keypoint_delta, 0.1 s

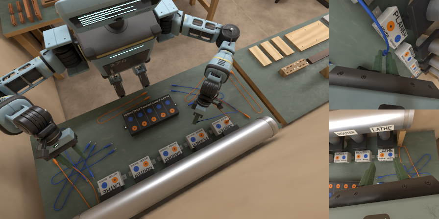R -321 645 59, 37 78 -50, -81 0 -59, 46. L 180 832 282, -19 87 -46, -38 -50 -78, 11. Base. Camera 935, 2 92 39, 100 -2 0

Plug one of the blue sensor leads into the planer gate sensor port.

R500500500 L472495473545507500547492478
